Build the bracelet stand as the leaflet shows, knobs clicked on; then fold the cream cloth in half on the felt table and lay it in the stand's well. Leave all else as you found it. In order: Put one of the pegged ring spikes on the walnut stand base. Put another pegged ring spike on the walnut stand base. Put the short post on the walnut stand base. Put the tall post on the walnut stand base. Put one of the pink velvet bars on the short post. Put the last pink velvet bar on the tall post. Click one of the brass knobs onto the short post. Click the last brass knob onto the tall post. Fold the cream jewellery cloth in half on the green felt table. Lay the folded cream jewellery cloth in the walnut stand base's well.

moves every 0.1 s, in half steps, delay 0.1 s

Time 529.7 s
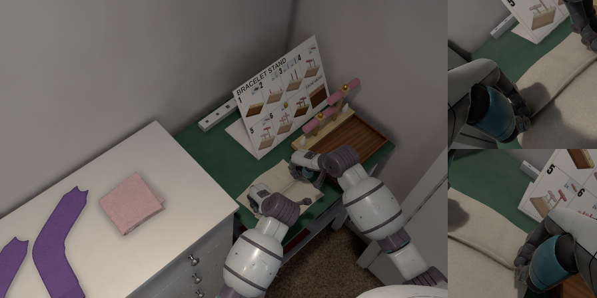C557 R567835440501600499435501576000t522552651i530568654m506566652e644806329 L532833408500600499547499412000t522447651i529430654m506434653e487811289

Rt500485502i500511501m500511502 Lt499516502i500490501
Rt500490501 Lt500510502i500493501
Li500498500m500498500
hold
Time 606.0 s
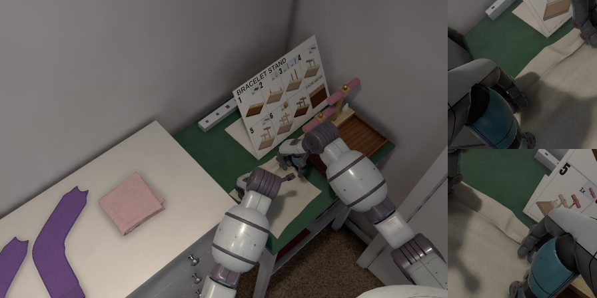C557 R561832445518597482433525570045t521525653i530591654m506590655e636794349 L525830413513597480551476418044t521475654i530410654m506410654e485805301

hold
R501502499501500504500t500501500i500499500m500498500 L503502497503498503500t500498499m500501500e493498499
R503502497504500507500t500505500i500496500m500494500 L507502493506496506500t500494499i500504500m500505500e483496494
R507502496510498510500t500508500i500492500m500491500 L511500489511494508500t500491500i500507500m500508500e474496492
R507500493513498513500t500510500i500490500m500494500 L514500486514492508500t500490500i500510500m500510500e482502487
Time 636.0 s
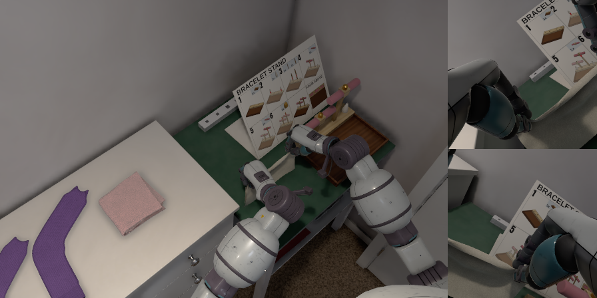C557 R557805450477594525438466571000t521548654i531563655m506563654e647803333 L522804419483594529547533419000t521451654i530434656m506437654e473801299

hold
hold
hold
hold
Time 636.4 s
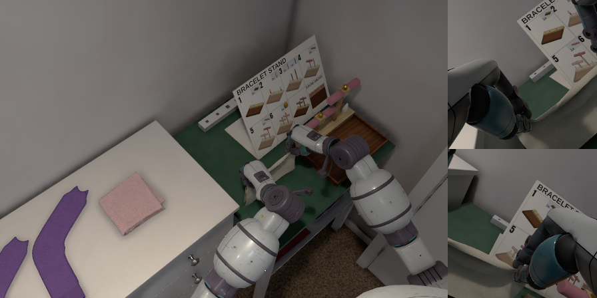C557 R557805450477594525438466571000t521548654i531563655m506563654e647803333 L522804419483594529547533419000t521451654i530434656m506437654e473801299

hold
hold
hold
hold
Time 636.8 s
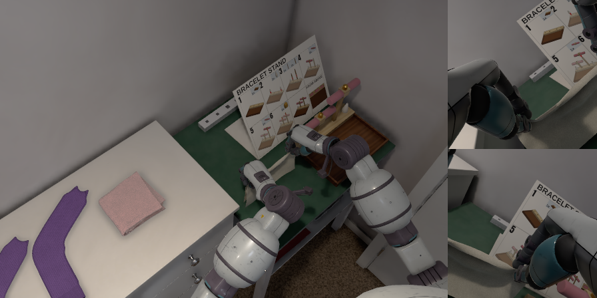C557 R557805450477594525438466571000t521548654i531563655m506563654e647803333 L522804419483594529547533419000t521451654i530434656m506437654e473801299

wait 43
R497510503 L500508503503500500500
R497518503500500497500 L500514503
R508524489501500499500 L510522487503500500500
R522522472 L522520472504500501500
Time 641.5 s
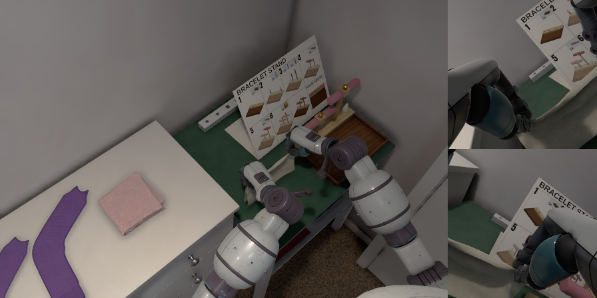C557 R557808450478594525437467570000t521548654i531563655m506563654e647803332 L522806419483594530548534419000t521451654i530434656m506437654e473802297

R532528462504500504500 L532528462506500503500
R534532463506500506500 L534532463507500504500
R531538466507500507500 L531538466509500506500e504516467
R529542467509500508500 L527542467509500506500
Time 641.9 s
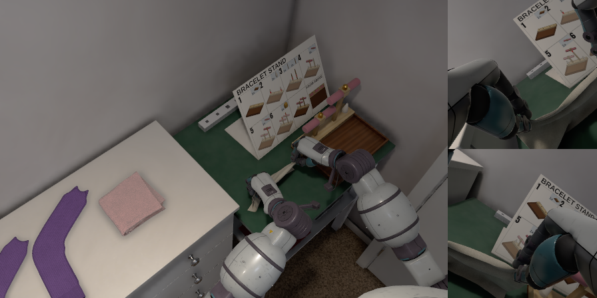C557 R564814442475593528439462569000t521548654i531563655m506563654e655807321 L529813412480592534547539421000t521451654i530434656m506437654e475806290

R527542467510500507500e526516433 L527542467510500507500
R528544466510500507500e528514435 L528542466511500506500
R529542467509500508500e531508438 L529540464513500507500
R531542466510500510500 L529542464511500506500
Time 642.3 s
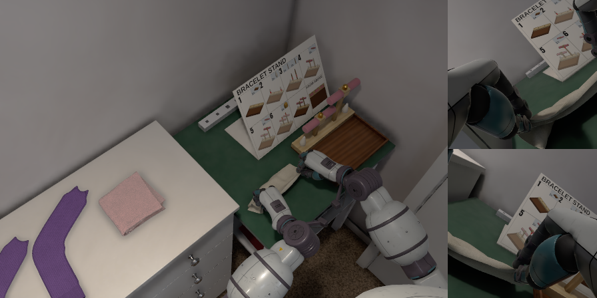C557 R569823436470589534441455567000t521548654i531563655m506563654e661809308 L534821405477588541545547424000t521451654i530434656m506437654e476809283

R529538467510500510500 L531540466510500507500
R529542464510500507500 L529542464510500507500
R528536469509500506500 L528536469510500507500
R524530470507500507500 L525530472509500506500e507508482
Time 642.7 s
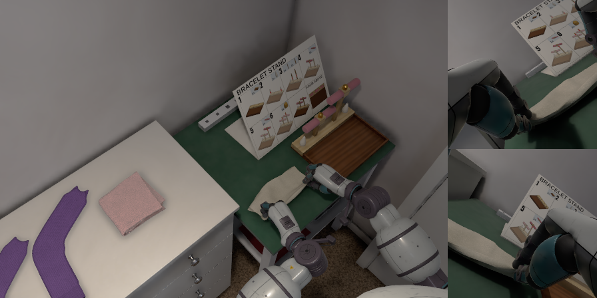C557 R574829430466585540443448564000t521548654i530563655m506562654e667809299 L539828399473584547543554427000t521451654i530434656m506437654e479812278

R521522476506500506500 L520522477506500503500
R515518481 L514518483504500501500
R507510490501500501500 L507510490
R503504497
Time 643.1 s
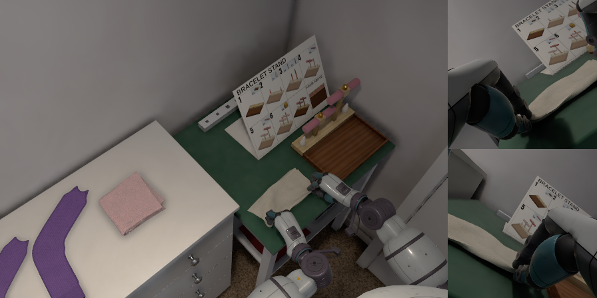C557 R578833426463583542445444562000t521548654i530563655m506562654e674807292 L543832395471582550541558430000t521451654i530434656m506437654e481813275

L500500500
hold
hold
hold
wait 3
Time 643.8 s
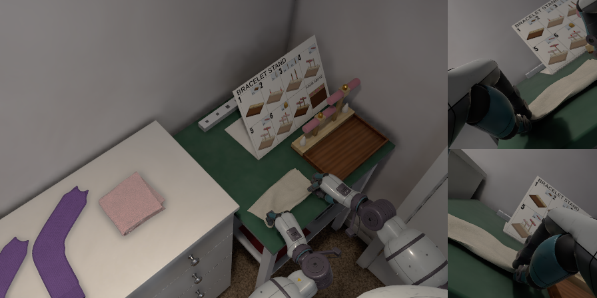C557 R578833426463583542445444562000t521548654i530563655m506563654e674807292 L543832395471582550541558430000t521451654i530434656m506437654e481813275

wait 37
Rm500495498
Rt502516495i499491497m500499499 Lt501485494i499510496m500501498
Rt501501498i499505500m499510500 Lt501501498i500494500m499490500
Rt501487499i499518501m500518501 Lt500515499i499491498m500486500
Rt501483499i499521499m500514499 Lt500519500i499481501m500481501
Rt501483500i500519499m500514500 Li500483500m500486501
Rt500490500i500509499m500508500 Lt500511501i500489500
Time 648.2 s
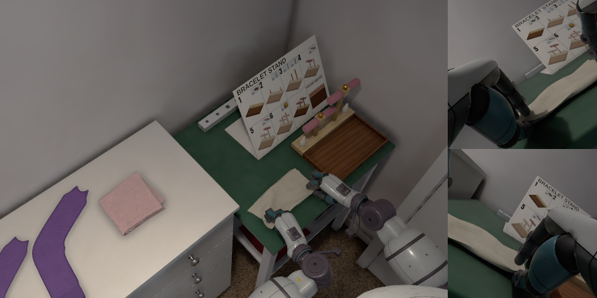C557 R578833426463583543445444562021t521538653i529580655m506578654e674807293 L543832395471582550541558430021t522462653i529421655m506420654e481813275

Rt500492501i500503500 Lt500510501i500497499
Rt500492501 Lt499511501
Rt500491501i500499500 Lt499512501
Rt500491501 Lt499512502
Rt500490502 Lt499513502
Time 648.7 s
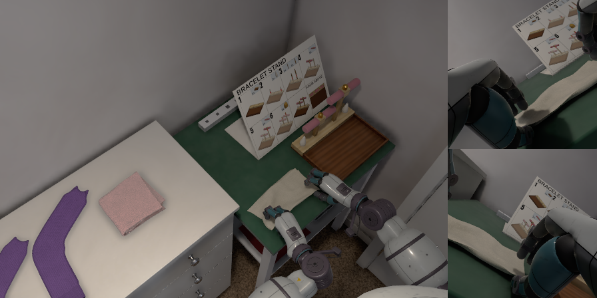C557 R578833426463583543445444562031t522534652i530585654m506585654e674807293 L543831395471582550542558430030t522465652i530415655m506415655e481813275

Rt500490502 L501504499t499513502
R504500493499498499500t500489502 L507500493497500500500t499514502
R513494484494498497500 L514496483493500499500
R520486477490498493500t500489502 L521488476489502494500t499514502
R521480476484500487500 L522480474482502490500
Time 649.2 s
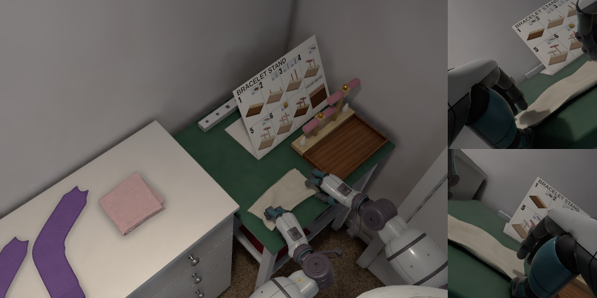C557 R579832424463583541444445562034t522531653i530585654m506585654e675806292 L544831394472583549542556429034t521469653i530415655m506415655e481814274

R514472483479500482500 L515474484474500486500e518502513
R506470494473500476500t500505499 L507470496469498483500t501498500e521500524
R497478506469500475500t500507499 L497478506464500482500t501491499e521496530
R492486511467500473500t500507499 L494486511463500481500t501490499e521496530
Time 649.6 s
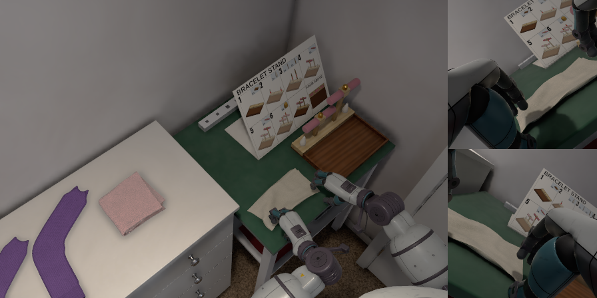C557 R583827420476593527438464569040t521525654i530585654m506585654e674806298 L548826390481593532547537420043t521478654i530415655m506415655e486814277

R489494514469500475500 L490494516466500480500e520496531
R487500516473500476500t500502500 L487500516469500483500e517496528
R489504514477500480500 L487504513474500486500e513496524
R490502513484500485500 L492502511480500489500
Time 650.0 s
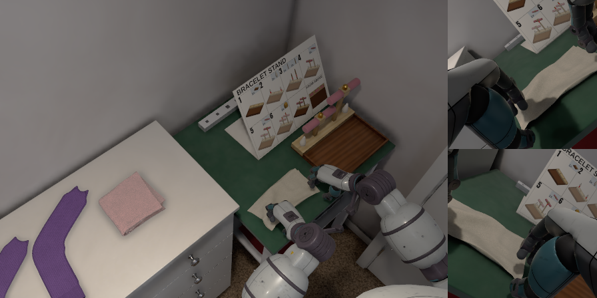C557 R582827422490599510434486574035t522530653i530585654m506585654e671804311 L547825391492599512549515414035t522470653i530415655m506415655e488814282

R494502506490500490500 L494504506
L499502501496500496500
hold
hold
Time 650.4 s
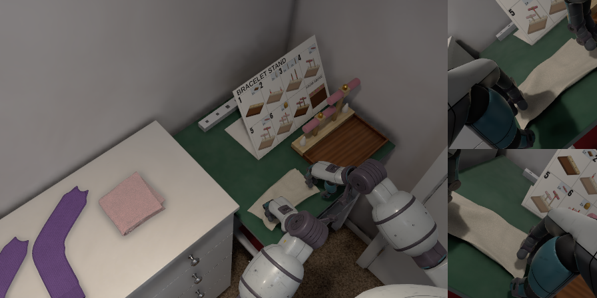C557 R580827423498600502433497574034t522531653i530585654m506585654e668802318 L545826393498600503550504413035t522470653i530415655m506415655e490813284

hold
R497510506t500497500i500503500m500503500 L496508507501498501500t500502500i500497500m500497500
R492518511501500501500t500496500i500504500m500504500 L490516513t500504500i500496500m500496500
R487524516503502503500 L486524517503500503500
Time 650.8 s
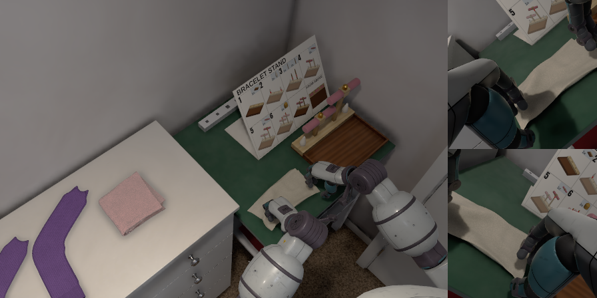C557 R580827423498600502433497574035t522530653i530586654m506586654e667802318 L545826393498600504550504414035t522470653i530414655m506414655e490813284

R487524516 L485526519503500503500t500502500
R490522513503500503500 L485522516503500503500
R492516511 L489516511
R496510504501500501500 L494508506
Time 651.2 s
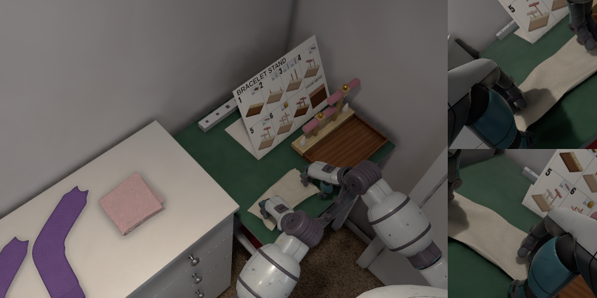C557 R578832427496600504434495575042t521527653i530589654m506589654e665804318 L542831396496600505550506414042t521473653i530411655m506411655e489813284

R499504501 L499504501
hold
hold
R500504500 L500502500
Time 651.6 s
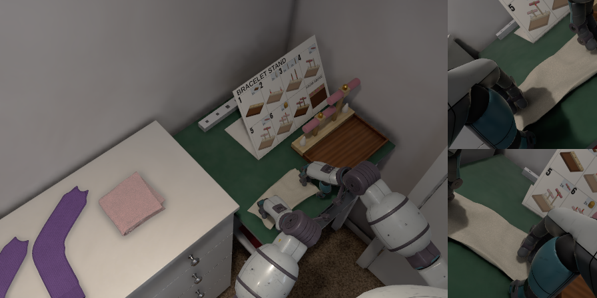C557 R577833427496600504434494575042t521527653i530589654m506589654e664804318 L542832397496600505550507414042t521473653i530411655m506411655e488813284

R500508500 L500508500
R500512500 L500512500
R500512500 L500514500
R500512500 L500510500
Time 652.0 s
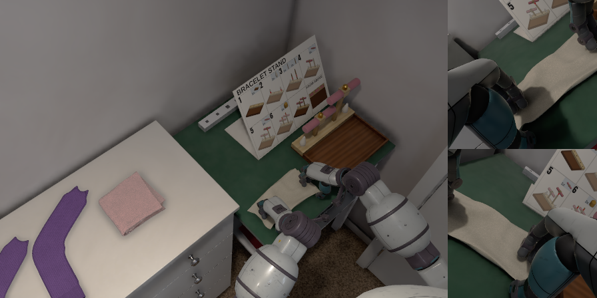C557 R577835427496600504434494575042t521527653i530589654m506589654e664804318 L542833397496600506550507414042t521473653i530411655m506411655e488813283

R500510500 L500510500
hold
L500508500501498501500
R499508501
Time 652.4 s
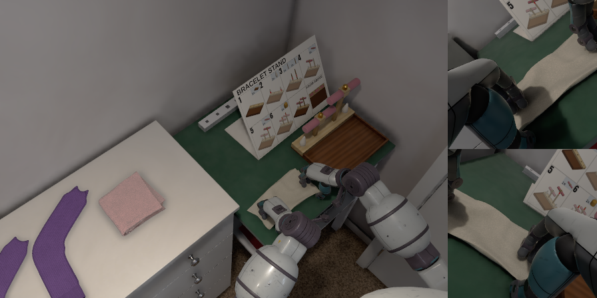C557 R577835427496600504434494575042t521527653i530589654m506589654e664804318 L542834397496600506551507414041t521472653i530411655m506411655e488813283

L499506501501500501500
L499506501
R500506500 Lt500502501
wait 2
R499506501500500500500 L499506501499500501500t500502500
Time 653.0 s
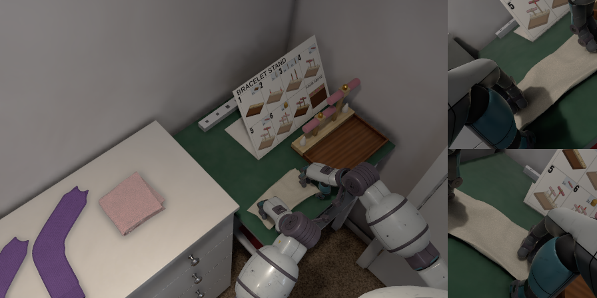C557 R577835427496600504434495575042t521527653i530589654m506589654e664804318 L542833397496600506551507414041t521472653i530411655m506411655e488813283

R499506501499500499500t501499500 L497504503497500500500
R497506503497500497500 L496504507496500499500t500503500
R497506503497500497500 L496504507496500499500
R499504501497500497500 L494504506496500499500
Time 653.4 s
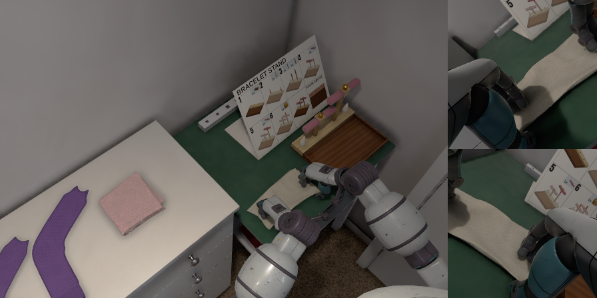C557 R577835427498600502434497575043t521526653i530589654m506589654e663804320 L541834398497600503551504414044t521475653i530411655m506411655e489813284

L496502504
L496502504t500499500
Rt501499501 L499504501
R500504500 Lt500498500
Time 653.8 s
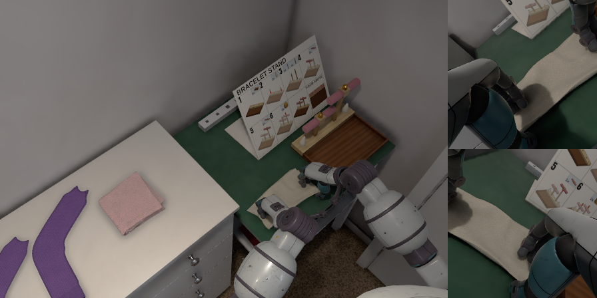C557 R577835427499600501433498575042t521527653i530589654m506589654e663804320 L541834398498600502551503414045t522476653i530411655m506411655e489813284

Lt499497500
hold
L499504501t499497500
hold
Lt499496499
Rt502499500
R500506503t501502500i500499500m500499500 Lt500495499i500502500m500502500
R499506504499500499500t501506500i500495500m500495500 L499504504499500499500t500494500i500506500m500506500
R496506504496500499500t500506500i500492500m500492500 L497504506497500497500t500492500
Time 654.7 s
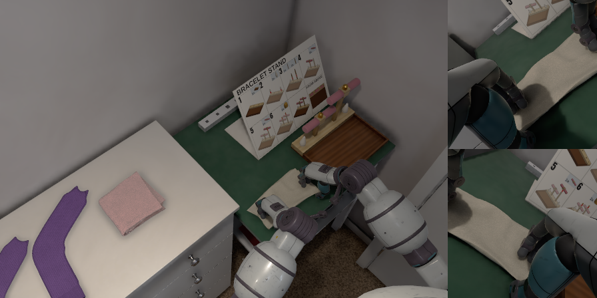C557 R577835427500600501433499575040t522527654i530588654m506588654e663804321 L541834398498600502551502414038t521471653i530413655m506413655e489813284

R494504506i500495500m500495500 L496504507t500495500i500506500m500506500
R494504506t500506499i500495500m500495500 L496504507t500497500i500506500m500506500
R496504504t500506499i500496500m500496500 L497504506t500497500
R496504504 L497504506
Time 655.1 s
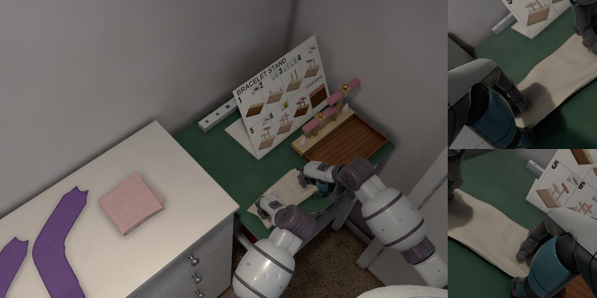C557 R576836428500600499433500575026t522534653i529580654m506580654e661803322 L540834400499600501551501414025t521465653i530420655m506420655e489812285

R497506506t500499500i501500500m500501500 L497504506i500503499
R497504506t500505499i500496499m500499500 L497504506t501492498i500507498m500504499
R497504503t501511497i500493498m500497499 Lt501487496i500510497m500505498
Rt501515496i500491498m500495499 Lt501489497i500507498
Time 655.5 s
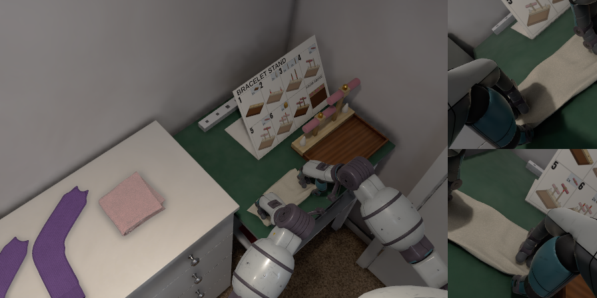C557 R576836429500600499433500575020t522537652i530577654m506579654e661803323 L539834400499600501551501414016t522461652i530425653m506423654e489812286

R499504501m500496499 Lt500496499i500502500m500502500
Rt500505499 L500502500t499503501i500498501m500500501
Rt500500501i500501500 Lt499505502
R500504500t500497502i500502501m500500501 L500504500i500498501
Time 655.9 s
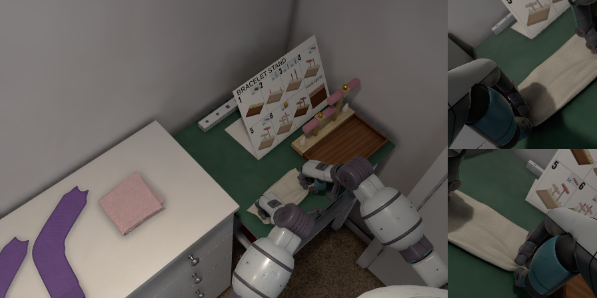C557 R575836429500600499433500575004t522547650i530570652m506574653e660803323 L539834400499600501551501414009t522456651i530428653m506426653e489812286

Rt500496502i500503501 Lt500503501
Rt500496501 Lt500502501
Ri500502501 Lt500502501
Rt500497501 Lt500503501i500498501
Rt499497501i500502501
Rm500501501
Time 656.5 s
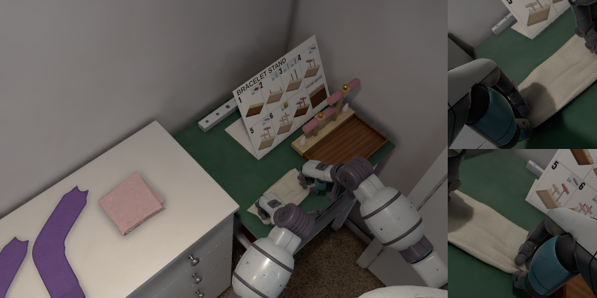C557 R575836429500600499433500575010t522543652i530572653m506574653e660803323 L539834400499600501551501414011t522459652i530428654m506426654e489812286

hold
Rt500497501
Rt500499500i500500501m500500501 Lt499500500i500500501m500501500
R501506499t500505499i500497500m500498500 Lt500495499i500503500m500502500
Rt501511497i500493498m500496499 Lt501489497i500507498m500504499
Rt501514496i500492497m500495498 Lt501486496i500509497m500505499
Ri500493498 Lm500505499
L500504500
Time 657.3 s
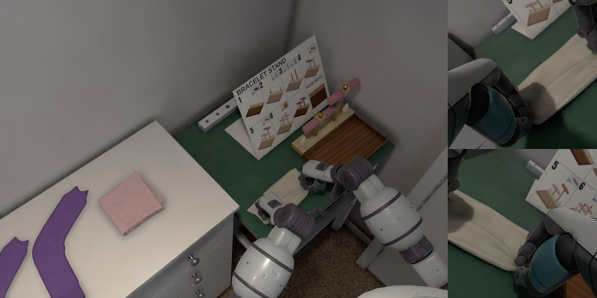C557 R575836429500600500433500575000t522549651i530568653m506570653e661804323 L539834401499600501551501414000t522451651i530432653m506430653e489812286

Rt501508498m500498500 Lt500492498i500506498m500503499
Ri499494498m500498500
Rm500498500 Li500507498m500503499
Rt501509498i500492498m500498500 Lt500491497
Rt501509497 Li500508497
Ri500492497m500497499 Lm501503499
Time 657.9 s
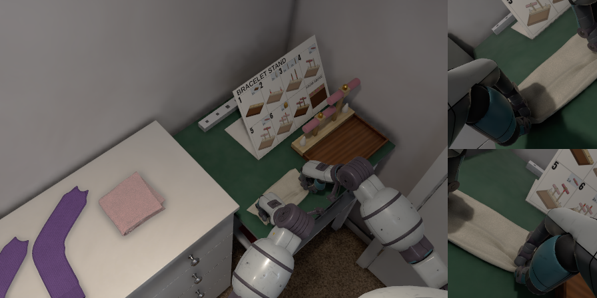C557 R575836429499600499433500575000t522550651i530568654m506568653e661804323 L539834400499600501551501414000t523451651i530432653m506432653e489812286

Rt501510497i499491497
hold
Rm500498500
Rt502511496
R501504501i500491497m500498500
R501502501m500498499 L500500500
R501500501i500490496 L500498500
R501496501t501512496 L501496501
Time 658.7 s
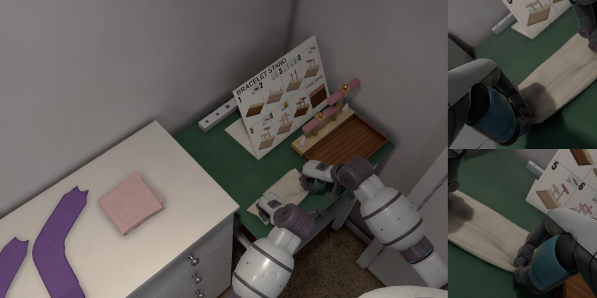C557 R575836429500600499433500575000t522550652i530567654m506565653e661803323 L539834400499600501551501414000t523451651i530432653m506433653e489812286

R499492501 L501492501
R499490501 L500488500
R499488501 L500486500
R499486501 L500486500
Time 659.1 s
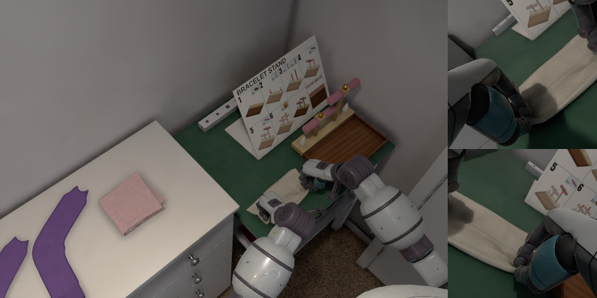C557 R575834429500600499433500575000t522551652i530567654m506565652e661803324 L539832400499600501551501414000t523451651i530432653m506434652e489812286

R499484501 L500484500
R499482501 L500482500
R497480503 L500480500
R497478503 L501480499
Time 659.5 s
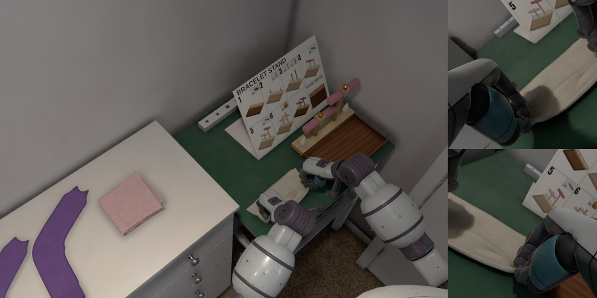C557 R575830430500600499433500575000t522551652i530567654m506565652e661802325 L539828401499600501551501414000t523451651i530432653m506434652e489812288

R497480503 L501482499
R500482503 L500484500
R500488503 L500488500
R500496500 L500494500
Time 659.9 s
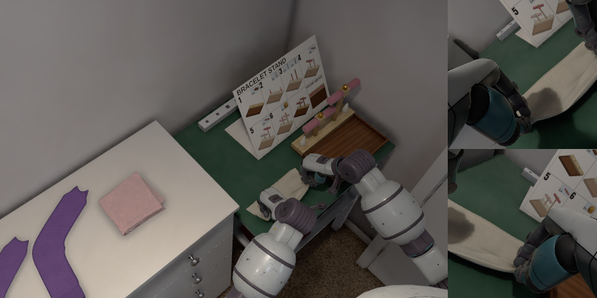C557 R575826430500600499433500575000t522551652i530567654m506565652e660801327 L539825401499600501551501414000t523451651i530432653m506434652e489811289

hold
hold
hold
R500508500499500499500
R501518499497500497500
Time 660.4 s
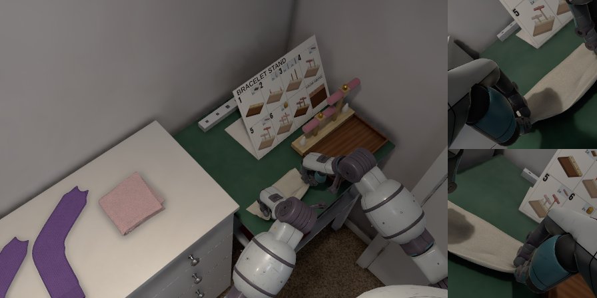C557 R574826430500600499433500575000t522551652i530567654m506565652e660801327 L539824400499600501551501414000t523451651i530432653m506434652e490811289

R501526499496500496500
R501528499494500494500
R500528500494500494500
R500524500494500494500
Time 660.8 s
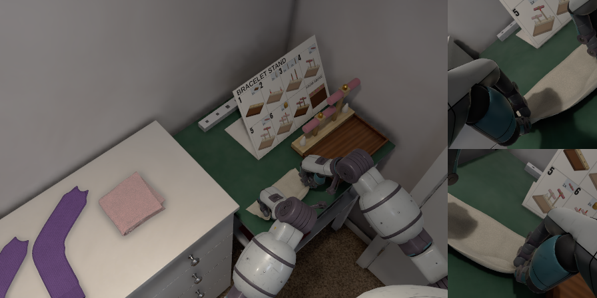C557 R575831430503600496433505574000t522551652i530567654m506565652e659801328 L539824400499600501551501414000t523451651i530432653m506434652e490811289

R500520500
R500514500497500497500
R500512500
R500508500
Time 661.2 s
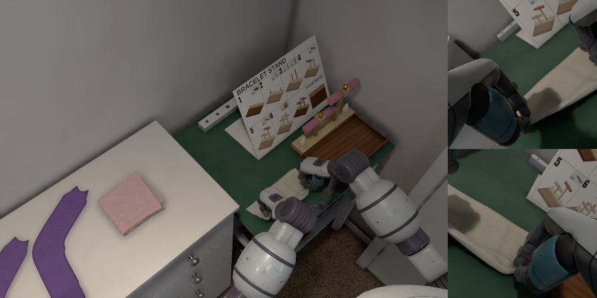C557 R575835430506600493434509574000t522551652i530567654m506565652e658801329 L539824400499600501551501414000t523451651i530432653m506434652e490811289

hold
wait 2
Rt501508497i499493497m501500500
Rt500496500i499504500m500509502
Rt500483502i500515501m500516502
